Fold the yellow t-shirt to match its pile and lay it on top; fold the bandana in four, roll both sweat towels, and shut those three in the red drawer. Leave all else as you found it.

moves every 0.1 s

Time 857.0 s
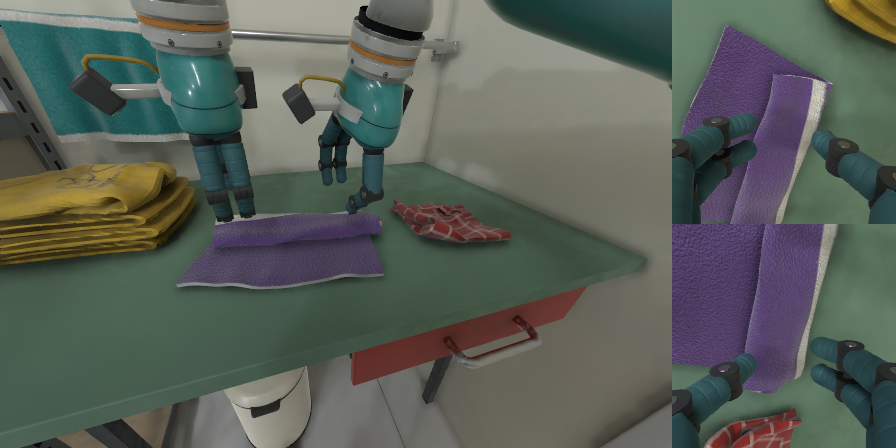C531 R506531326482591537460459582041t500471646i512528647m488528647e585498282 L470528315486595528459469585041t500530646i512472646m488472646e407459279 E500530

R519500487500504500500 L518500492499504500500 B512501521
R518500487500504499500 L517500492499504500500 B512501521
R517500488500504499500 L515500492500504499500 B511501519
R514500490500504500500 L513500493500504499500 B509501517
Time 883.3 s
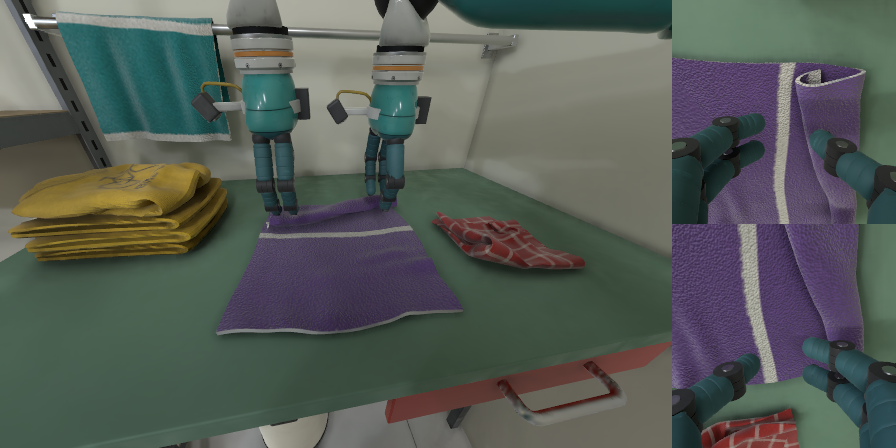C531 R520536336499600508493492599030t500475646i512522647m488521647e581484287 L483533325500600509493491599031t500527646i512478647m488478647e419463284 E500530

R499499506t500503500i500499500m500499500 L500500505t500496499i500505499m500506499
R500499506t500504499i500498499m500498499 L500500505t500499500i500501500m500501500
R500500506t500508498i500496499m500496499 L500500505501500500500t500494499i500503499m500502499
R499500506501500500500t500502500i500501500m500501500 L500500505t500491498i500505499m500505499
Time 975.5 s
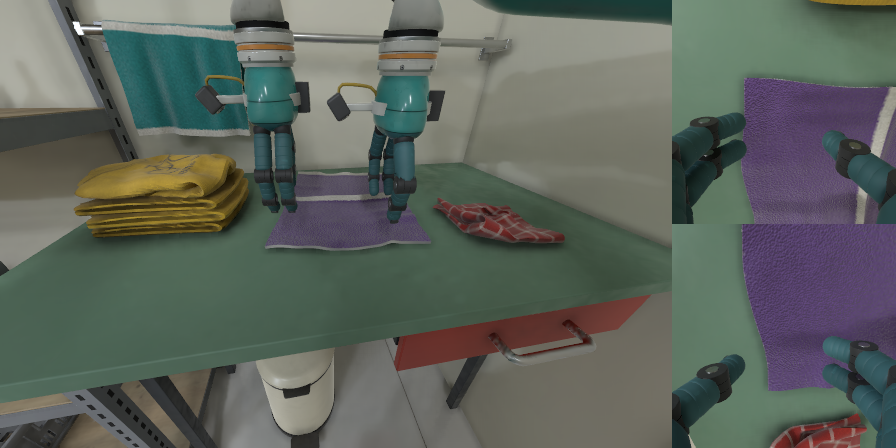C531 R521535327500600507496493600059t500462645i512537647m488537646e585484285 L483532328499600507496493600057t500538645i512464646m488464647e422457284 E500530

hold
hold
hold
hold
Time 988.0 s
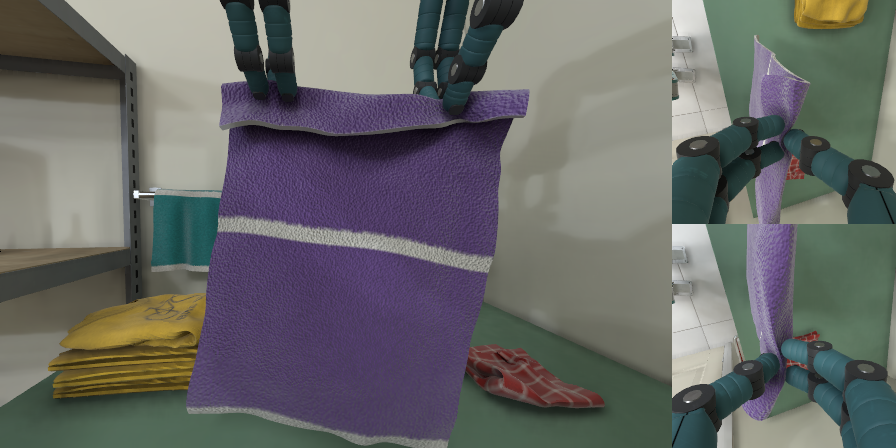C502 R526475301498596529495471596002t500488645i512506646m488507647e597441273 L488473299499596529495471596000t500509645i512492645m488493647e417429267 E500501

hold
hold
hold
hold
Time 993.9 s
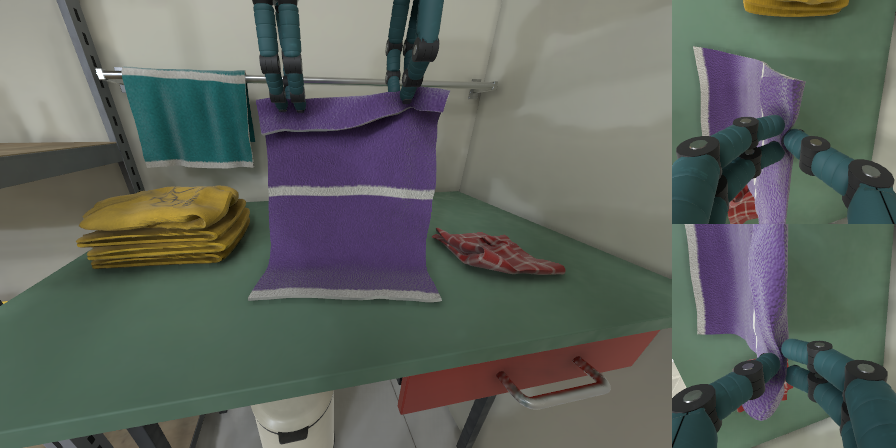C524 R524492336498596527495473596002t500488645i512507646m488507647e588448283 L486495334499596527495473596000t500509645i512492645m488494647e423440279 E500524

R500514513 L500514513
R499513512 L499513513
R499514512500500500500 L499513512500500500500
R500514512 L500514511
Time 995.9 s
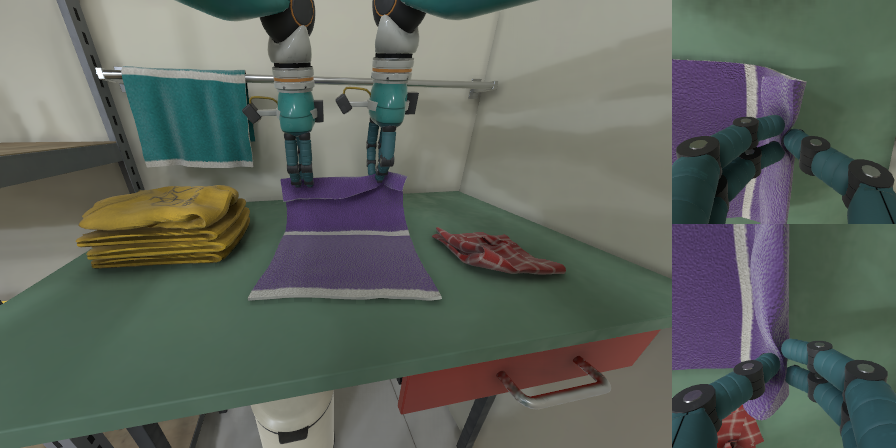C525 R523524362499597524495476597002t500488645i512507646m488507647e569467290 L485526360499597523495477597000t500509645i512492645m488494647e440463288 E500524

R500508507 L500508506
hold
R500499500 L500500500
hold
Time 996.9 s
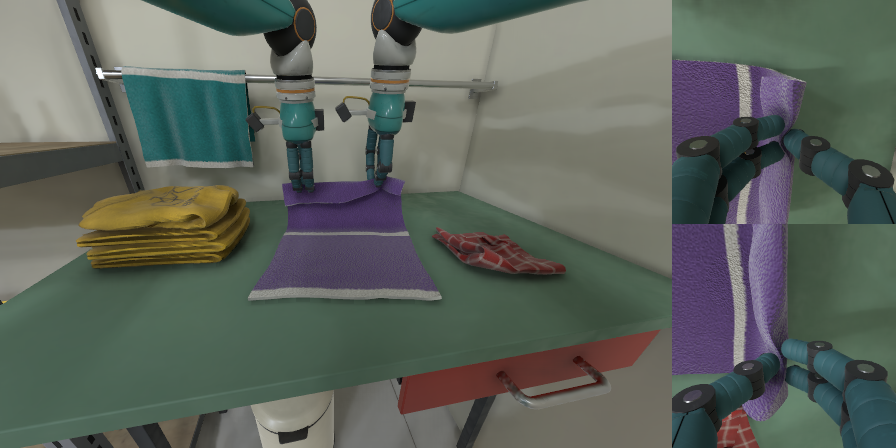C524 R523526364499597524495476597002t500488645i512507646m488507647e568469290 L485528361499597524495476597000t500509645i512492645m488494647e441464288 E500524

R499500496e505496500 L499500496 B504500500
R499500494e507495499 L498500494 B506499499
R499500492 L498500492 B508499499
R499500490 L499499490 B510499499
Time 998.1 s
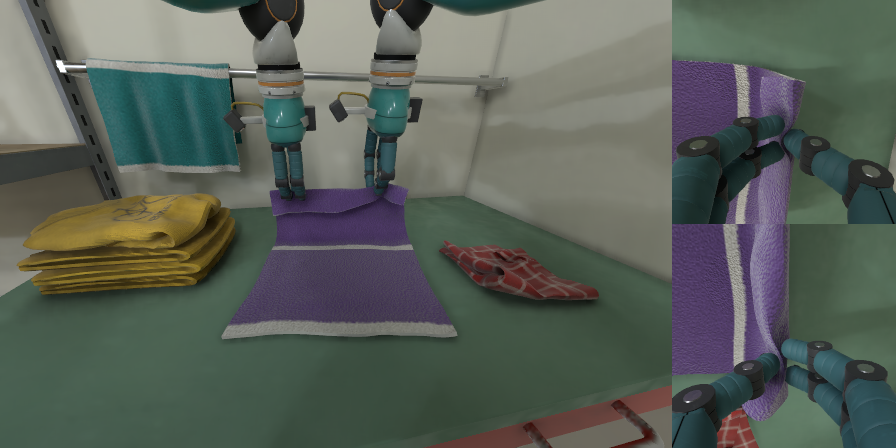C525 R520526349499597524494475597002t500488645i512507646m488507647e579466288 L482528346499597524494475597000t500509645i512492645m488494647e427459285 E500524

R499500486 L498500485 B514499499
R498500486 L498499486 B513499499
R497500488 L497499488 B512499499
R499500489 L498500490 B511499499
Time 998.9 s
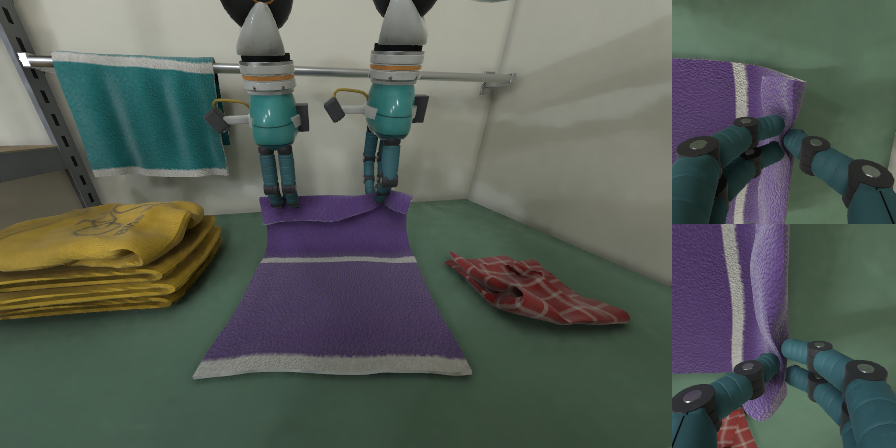C525 R519526340498597524494476597002t500488645i512507646m488507647e583466287 L481528337498597524493476597000t500509645i512492645m488494647e421457283 E500524

hold
R500500500
L501501500
hold
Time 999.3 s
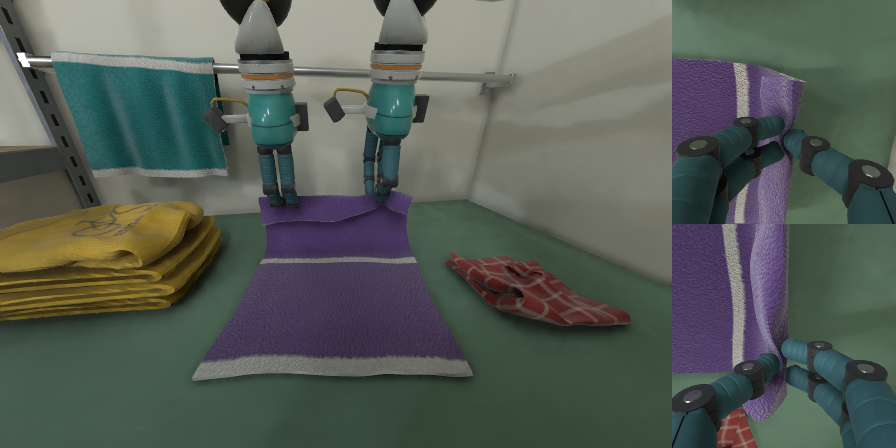C525 R519526340498597524494476597002t500488645i512507646m488507647e584466287 L481528336498597524493476597000t500509645i512492645m488494647e421457283 E500524

hold
R500500500
hold
R500502502501500500500 L500501502501500500500
R500505504503501500500 L500504505503501500500
R500507505504502500500 L500506508504502500500
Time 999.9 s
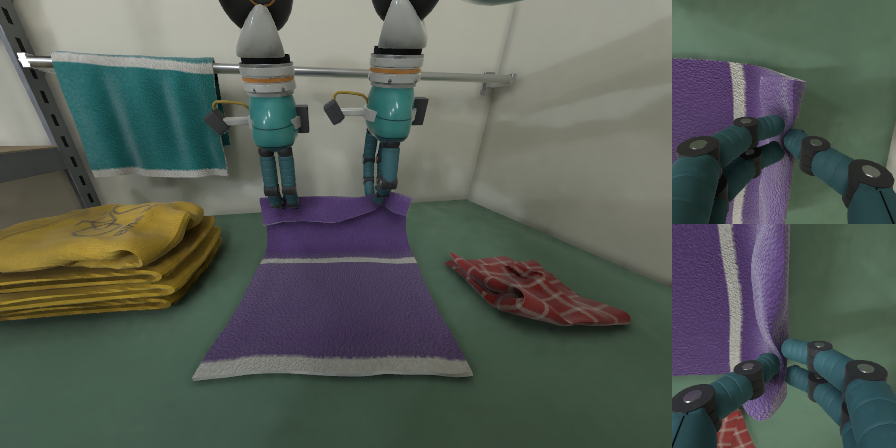C525 R519527341499596526494474596002t500488645i512507646m488507647e584467287 L481529338498596526494474596000t500509645i512492645m488494647e421457283 E500524

R500508506504502500500 L500506508504502500500
R500508506504502501500 L500506507505502500500
R500509505505502501500 L500506506505502500500
R501509505506501500500 L500507506505502500500
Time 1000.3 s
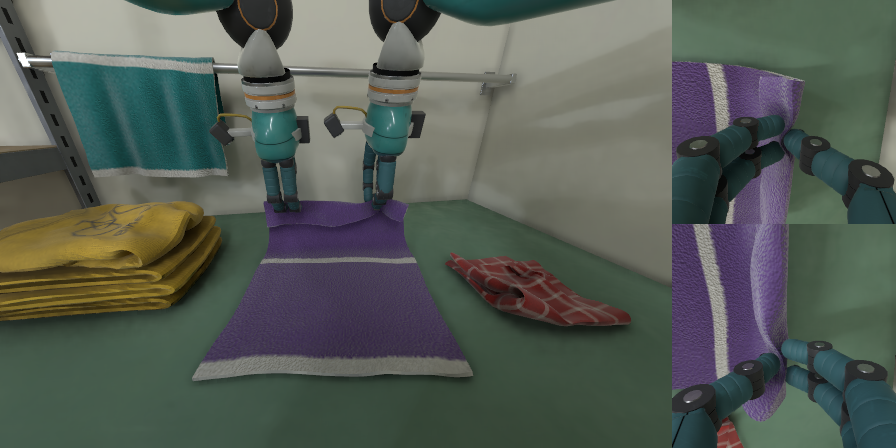C525 R519531343499595532497468595002t500488645i512507646m488507647e584469287 L481531341499594533497467594000t500509645i512492645m488494647e420459284 E500524

R500508506507501500500 L499507505507501500500
R500509506508501500500 L500507504508500500500
R500509504508500500500 L500507503509500500500
R501509503509500500500 L500509502509500500500
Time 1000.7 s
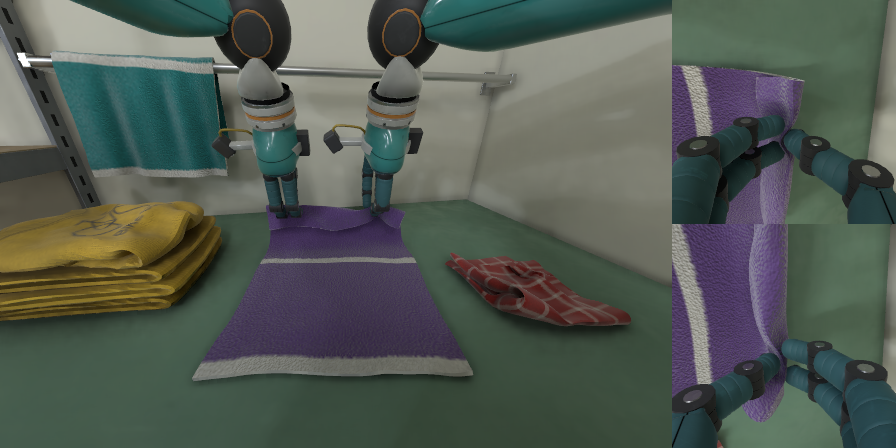C525 R519535346499590543498457590001t500489645i512507646m488507647e585471287 L481535343499590543498457590000t500509645i512492645m488494646e419460283 E500524

R500509502510500501500 L500509501509500500500
R500511500510500500500 L500509500510500500500
R500511498510500500500 L500509498511500500500
R499510497510500500500 L500508497510499500500
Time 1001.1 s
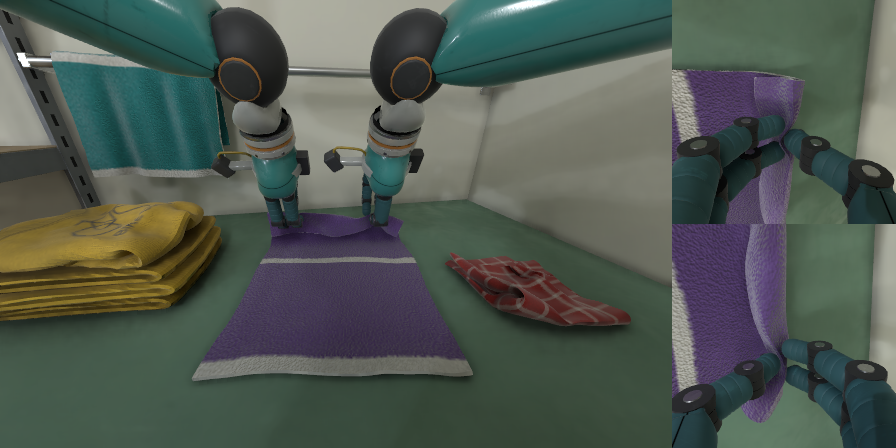C525 R519539347499583556498444583001t500489645i512507646m488507647e587475286 L481538343499583556499444583000t500509645i512493645m488494646e418463283 E500524

R500509497510500500500e504507498 L500508497510499500500
R500509496509500500500e503507498 L500509496509500500500
R500509495508500501500e503508498 L500508495507500500500
R500509494506500501500 L500507493506500500500
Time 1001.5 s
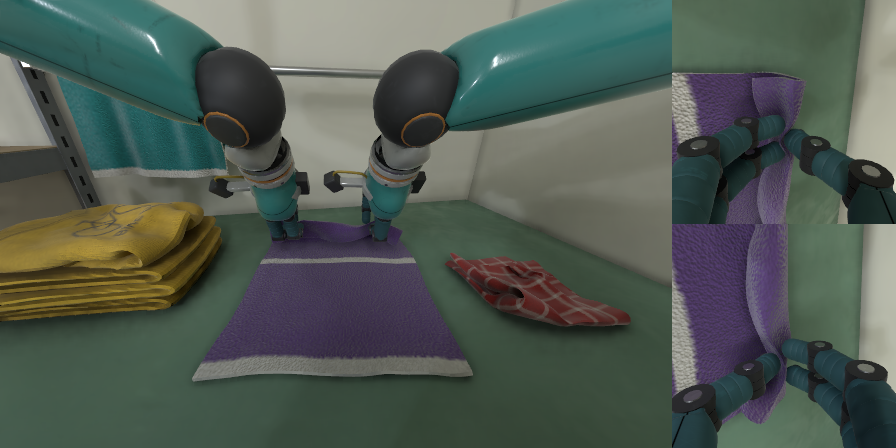C525 R519543345499575567499433575001t500489645i512507646m488508647e589479285 L481542342499575567498433575000t500509645i512493645m488494646e417467283 E500524

R500509493505500500500 L500507493506500500500
R500505494504500500500 L500505494504500500500
hold
hold
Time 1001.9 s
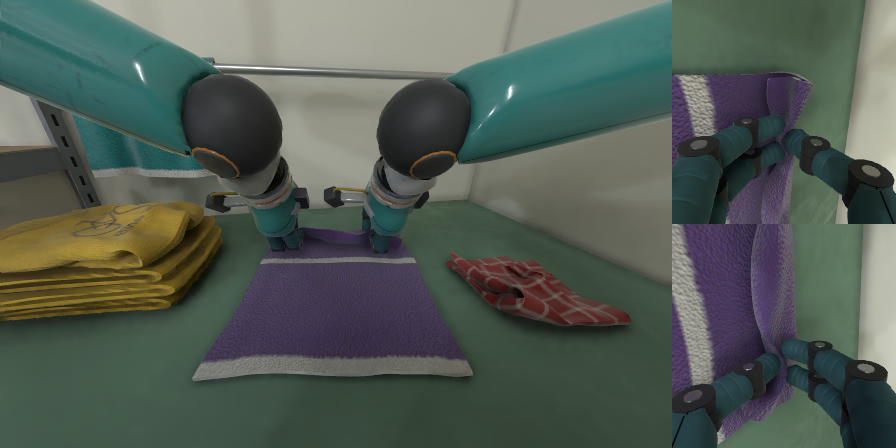C525 R519545343498571571499429571001t500489645i512507646m488508647e589481285 L481544340499571571498429571000t500509645i512493645m488494646e417470283 E500524

hold
hold
R500501497502500500500 L500500498501500500500
R500501495 L500500495502500500500e501499501
R500501494502500500500 L500501493503500500500
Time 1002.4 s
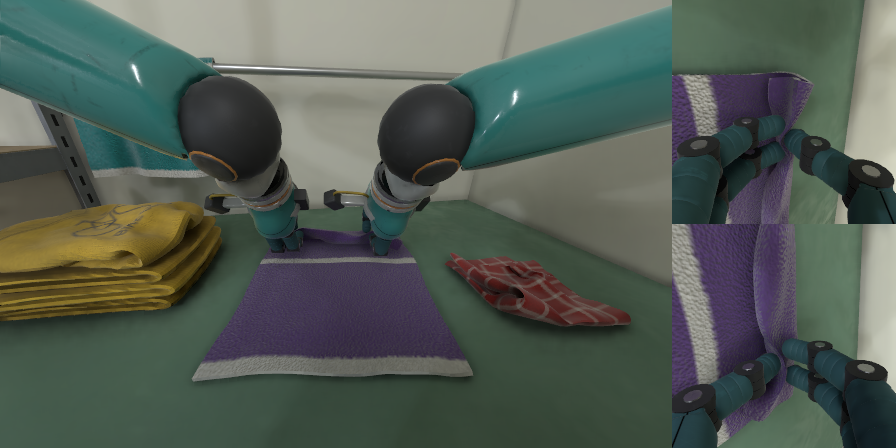C525 R519545342498570572499428570001t500489645i512507646m488508647e590482285 L481544339499570572498428570000t500509645i512493645m488494646e417470283 E500524

R500500494503500500500 L500500494503500500500
R500501494 L499501494
R501503494502500500500 L500502494501500500500
R500503495 L500504495
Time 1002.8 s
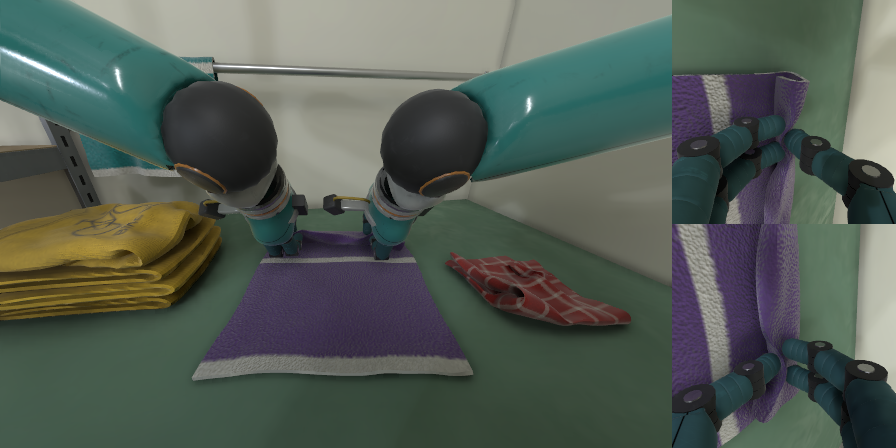C525 R519545339498567574499426567001t500489645i512507646m488508647e590483284 L481544336499567574498426567000t500509645i512493645m488494646e417471283 E500524

R500504495 L500504495501500501500
R500504496 L500504496
R500504496 L500504497
L500503498
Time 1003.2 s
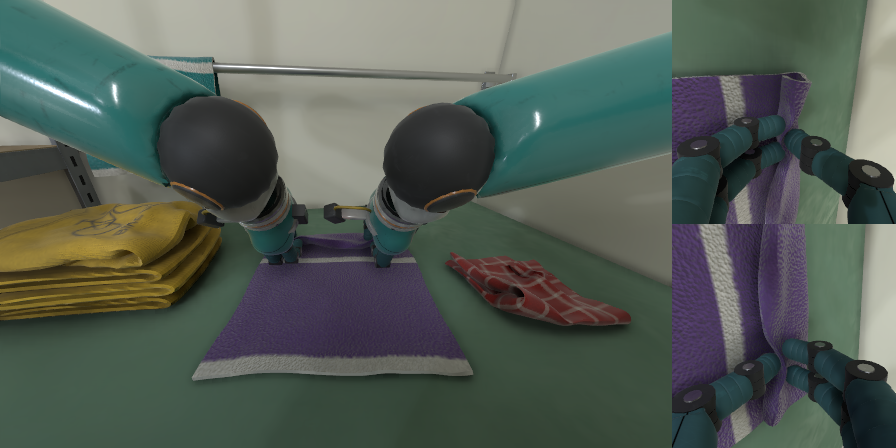C525 R519547337498567574499426567001t500489645i512507646m488508647e590485284 L481546334498567575499425567000t500509645i512493645m488494646e417472283 E500524

R500501499
hold
hold
R500499500492500499500 L500499500492500500500m500508497
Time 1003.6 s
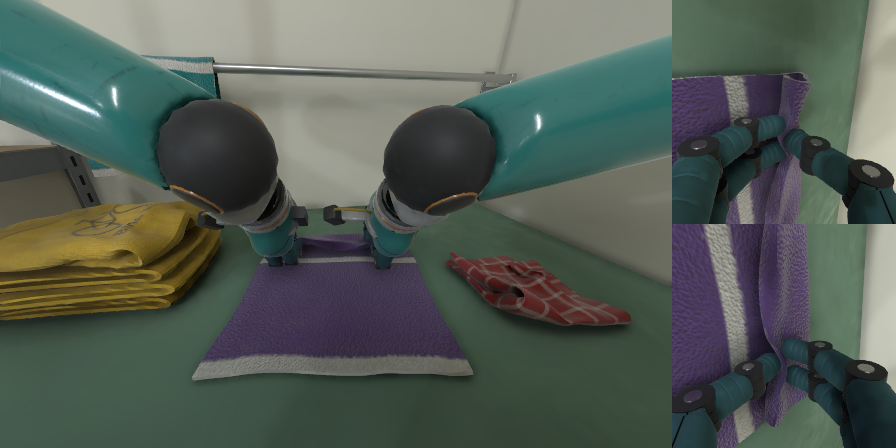C525 R519548337498568573499427568001t500489645i512507646m488508647e591485284 L481546334498568573499427568000t500509645i512493645m488494646e417472284 E500524

R501498500484500499500t500506497i500496498m500495497e498483503 L499497500484500500500t500494497i500502499m500504498
R501497500482500500500t500500499i500503499m500502499 L500497500482500500500t500501499i500496501m500496500
R501501499482500500500t500495500i500508500m500507499 L500501499482500500500t500507500i500492501m500491500
R500502500481500499500t500495501i500508501m500508500 L500501500482500499500t500508500i500492501m500491500
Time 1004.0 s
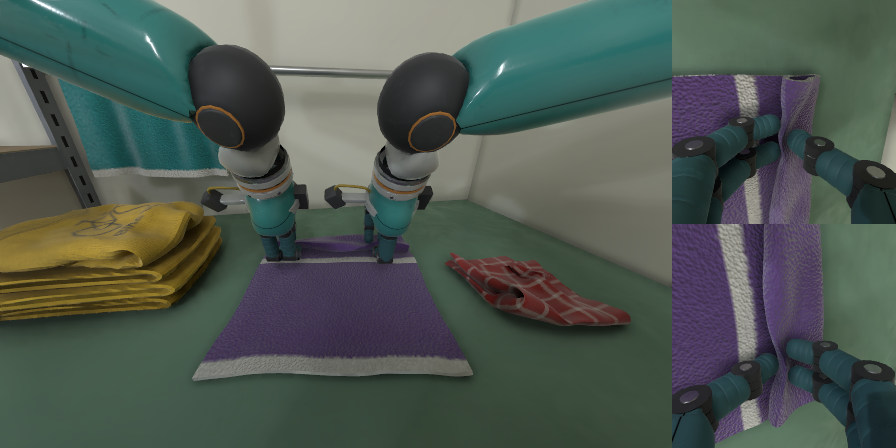C524 R520548336499585552498448585009t500486645i512512646m488512646e590479285 L481546333498585553498447585008t500513645i512488646m488489646e417467283 E500524

R499500501481500499500t500495501 L500499502482500499500t500506501
R499499501483500500500t500498501m500503501 L500500502482500500500
R500500501484500500500i500501500 L501500501483501500500m500499500
R500499501486500500500 L501500501486500500500i500501500
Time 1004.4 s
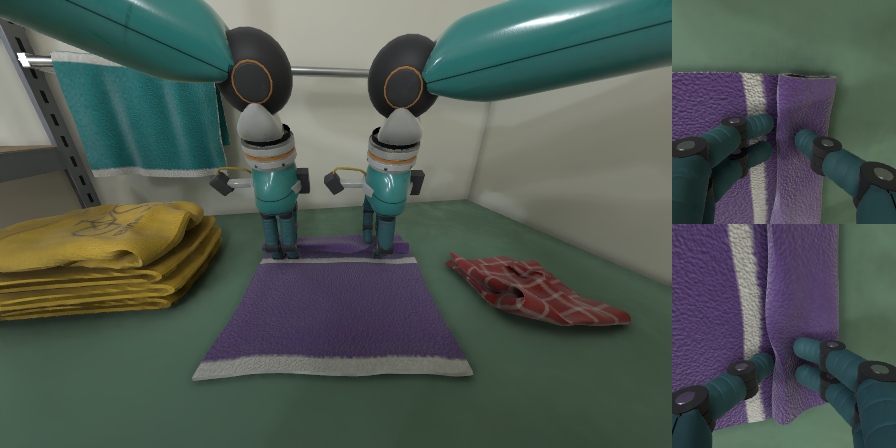C525 R519548336500596529498471596016t500483646i512515647m488516647e586477287 L481546333499596529498471596016t500517646i512484646m488484646e420465284 E500524

R500500501488500500500 L500500501489500500500i500501500
R500500501493500500500m500499500 L499500500493500500500
hold
hold
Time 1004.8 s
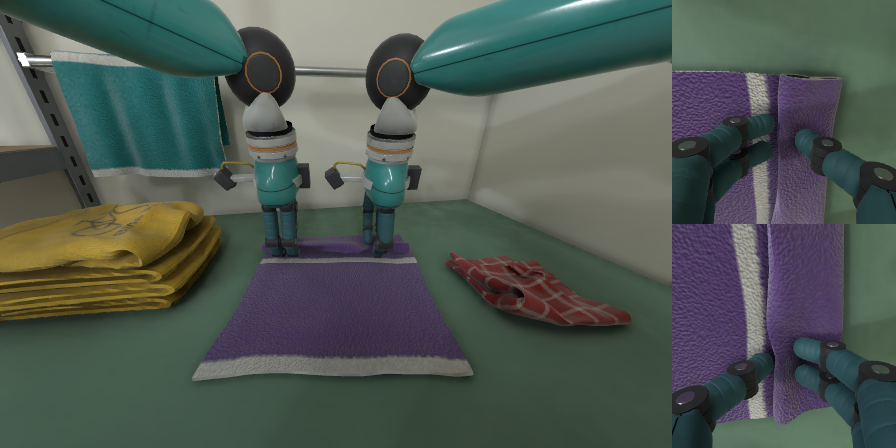C525 R519548336499598521498479598015t500483646i512516647m488516647e583477287 L481546333500598521498479598016t500517646i512485646m488484646e421466285 E500524

hold
hold
hold
L500489499499500500500t500508500i500491500m500492500
L500479500498500500500t500517500i500483500m500483500
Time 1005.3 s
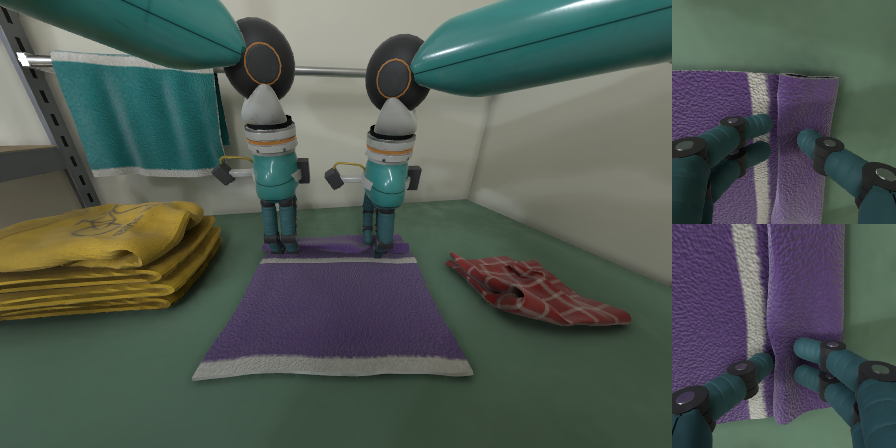C525 R519548336500598521498479598015t500483646i512516647m488515647e583477287 L481543333499598520498480598024t500522646i512481646m488480646e421465284 E500524

L500481507495500500500t500521500i500478500m500478500
L500492515492500500500m500484500
L501501518491500500500
L500508515491500500500
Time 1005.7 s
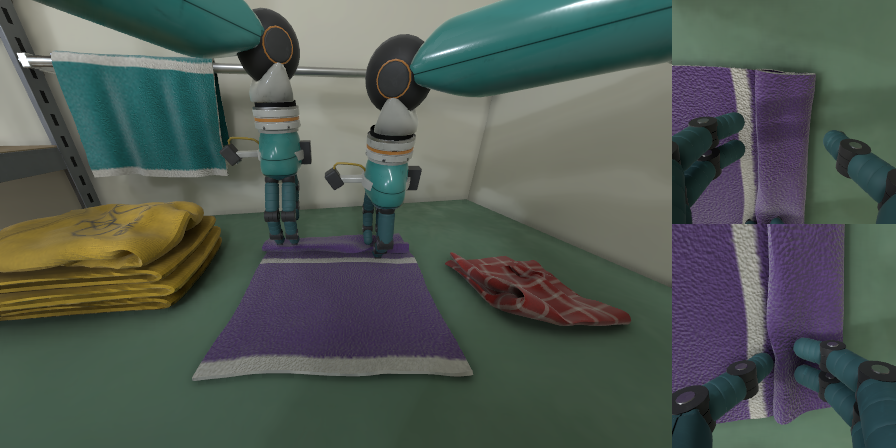C525 R519548336500598521498479598015t500483646i512516647m488515647e583477287 L481540339500600508498492600060t500539646i512462646m488462646e426465286 E500524

L500513508494500500500e514509503
L499515503
L500513501500500500500
L500512500
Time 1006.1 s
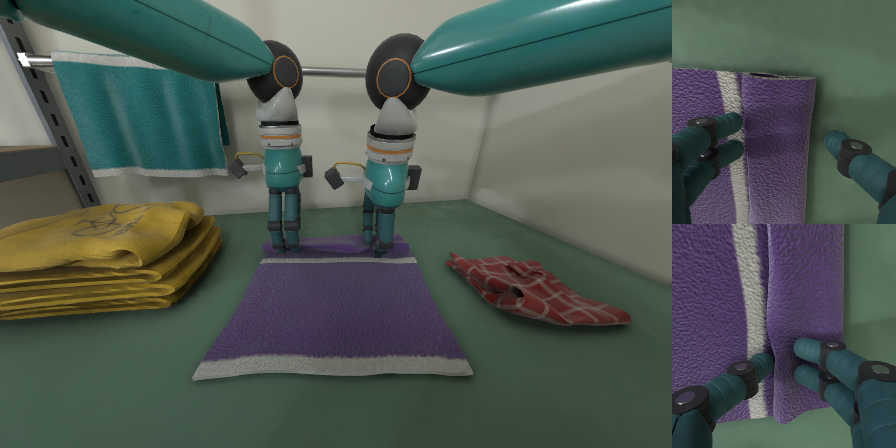C525 R519548336500598521498479598015t500483646i512516647m488515647e583477287 L481546340500600504498496600061t500540646i512461646m488461646e430469287 E500524

L500508500
L499503500500500500500
L500500500
hold
R500498499t500497500i500504500m500504500
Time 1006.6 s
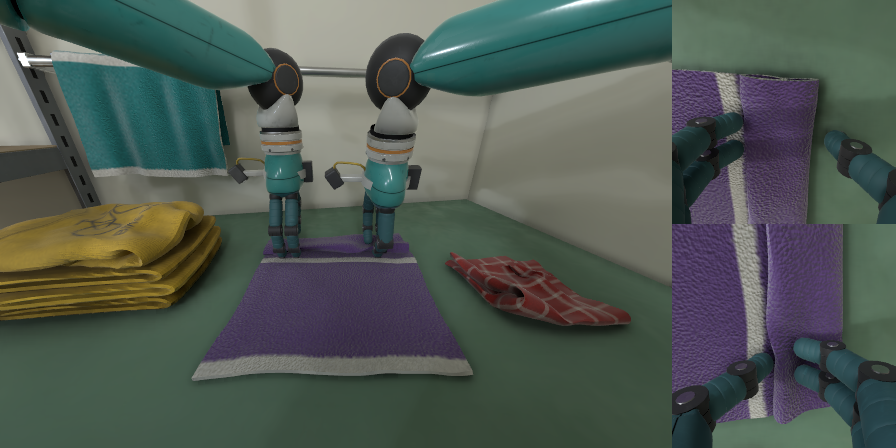C525 R519548336500598521498479598015t500483646i512516647m488515647e583477287 L481547340500600504498496600061t500540646i512461646m488461646e430470287 E500524

R500489497499500500500t500488500i500512500m500512500e501490500
R500480498498500500500t500480500i500520500m500520500
R500482506495500500500t500476500i500524500m500523500
R500491515492500499500m500518500
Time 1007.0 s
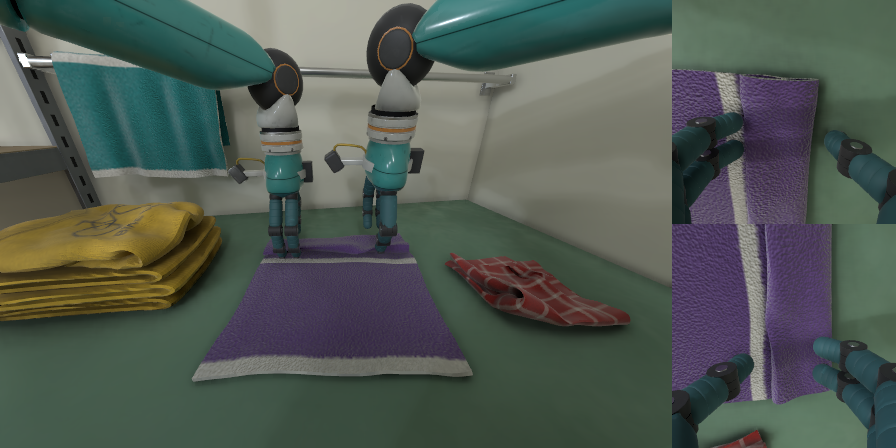C524 R519542337499599517498483598052t500464646i512534647m488533647e582473288 L481547340500600504498496600061t500540646i512461646m488461646e430471287 E500524

R499501518490500499500t500491499
R498507516490500500500
R499512509494500500500
R500514502
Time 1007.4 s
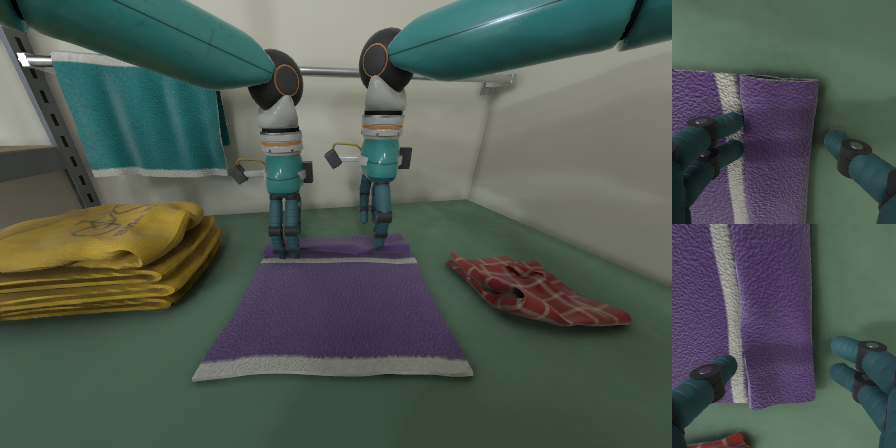C525 R519544342500600504498496600071t500456645i512543647m488543647e573476289 L481548340500600504498496600061t500540646i512461646m488461646e430470287 E500524

R501514500500500500500
R501512500
R500508500
hold
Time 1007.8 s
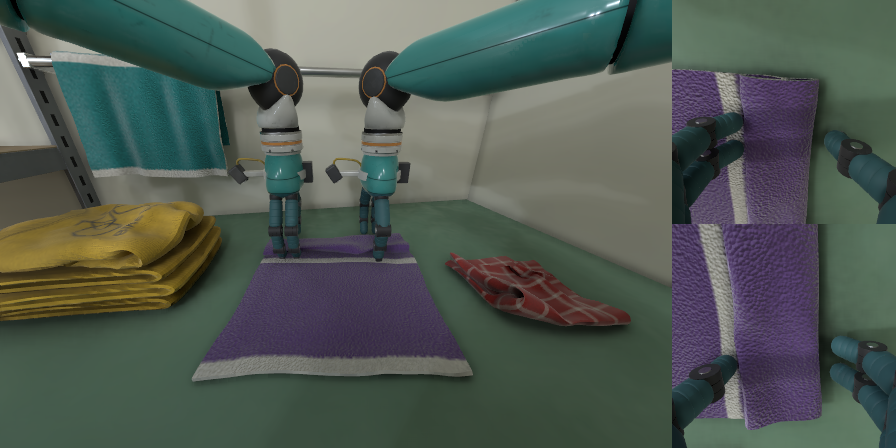C525 R519549342500600504498496600071t500455645i512543647m488543647e572479289 L481548340500600504498496600061t500540646i512461646m488461646e430470287 E500524

hold
hold
R500500502499500500500 L500500503499500500500
R500500504498500500500 L500501505498500500500
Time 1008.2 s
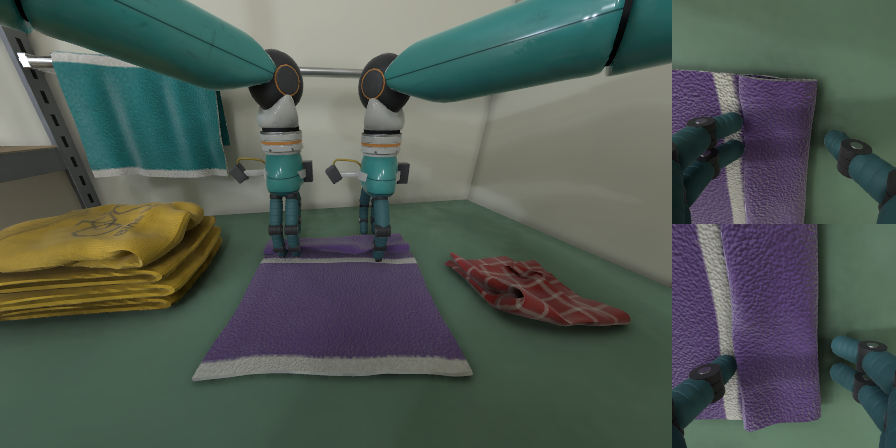C524 R519549343500600503498497600071t500455645i512543647m488543647e572479289 L481547341500600504498496600061t500540646i512461646m488461646e431471287 E500524

L500501504
hold
hold
hold
Lt500491500i500506500m500506500
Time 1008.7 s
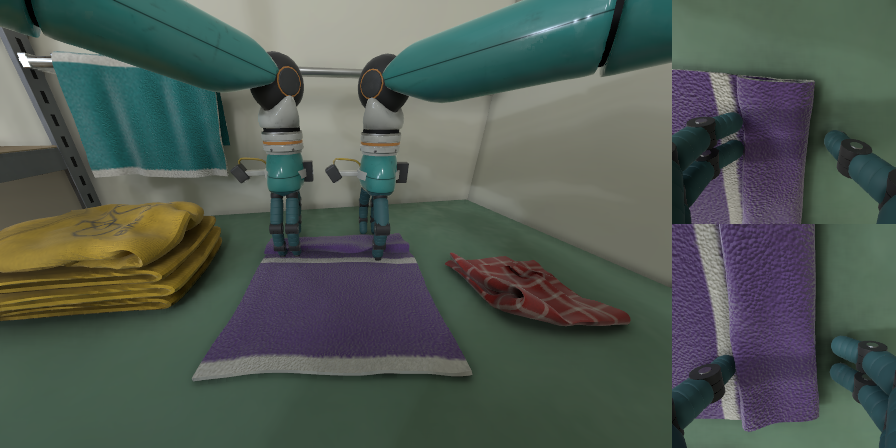C525 R519549343500600502498498600071t500455645i512543647m488543647e571479289 L481548342500600503498497600061t500539646i512461646m488462646e432471287 E500524

hold
Lt500491499i500506500m500506500
Lt500494499i500506500m500506500
Lt500496500i500506500m500505500
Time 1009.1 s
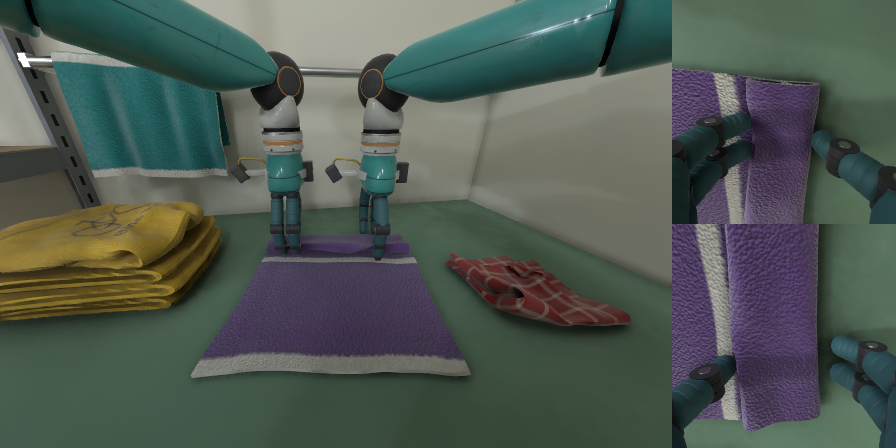C525 R519549343500600502498498600071t500455645i512543647m488543647e571479289 L481548342500600503498497600043t500529645i512468647m488469647e432471287 E500524

Li500506500m500505500
Lm500504500
hold
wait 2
Rt500509500i500492500m500492500
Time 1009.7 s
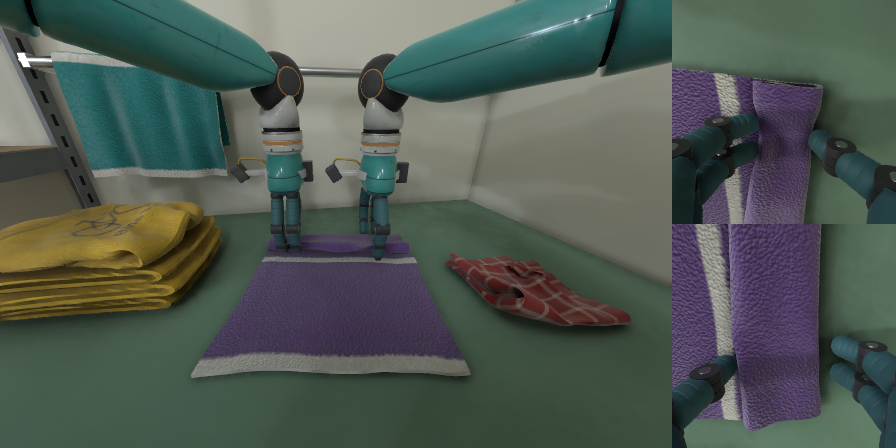C525 R519549343500600502498498600071t500455645i512543647m488543647e571479289 L481548342500600503498497600037t500528646i512473647m488473647e432471287 E500524

hold
Rt500509500i500492500m500492500
Rt500508500i500493500m500493500
Rt500507500i500494500m500493500
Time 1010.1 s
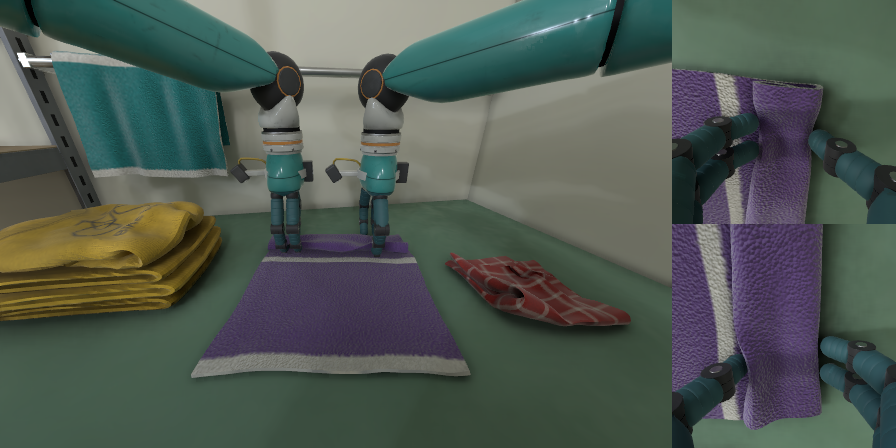C525 R519549343500600502498498600052t500466645i512534647m488535647e571479289 L481548342500600503498497600037t500528646i512473647m488473647e432471287 E500524

Rt500507500i500494500m500493500
Ri500494500m500494499
hold
hold
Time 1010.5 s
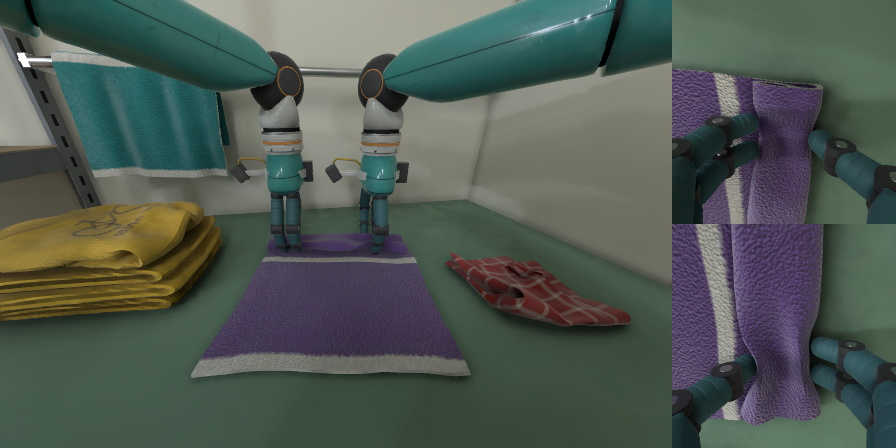C525 R519549343500600502498498600038t500472645i512528647m488527647e571479289 L481548342500600503498497600037t500528646i512473647m488473647e432471287 E500524

hold
R500500496t500495500i500504500m500504500 L500499498t500504500i500496500m500496500
R500499492t500491500i500508500m500508500 L500499495499500500500t500509500i500492500m500492500
R501498491 L500497493t500508500m500492500
